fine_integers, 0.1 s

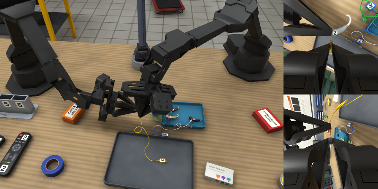R 354 -57 105, 18 95 -24, 6 -26 -96, 8. L 388 -40 113, 11 -27 -96, -11 95 -28, 4. Camera 826 -71 633, -71 6 -71, 9 100 -1
35421,-5732,10534,-18197,739,-2029,850,38816,-4004,11263,-1831,30099,-4216,370

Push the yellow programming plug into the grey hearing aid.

35403,-5730,10524,-18206,712,-2024,0,38696,-4027,11397,-1763,30157,-4228,6
